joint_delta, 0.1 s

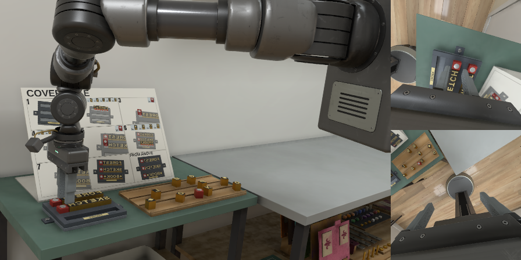R joints 140 3 -89 116 -66 45 -146, 316 8 451, 0 0 -100, 0 -100 0, 110. L joints 90 73 -119 83 -61 3 30, 414 617 56, 0 0 -100, 95 32 0, 29. Torso joints 803. Camera -509 710 430, 90 -39 -21, -37 -92 10

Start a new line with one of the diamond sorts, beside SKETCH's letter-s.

R500501499500500500499500 L497479527560477470623500
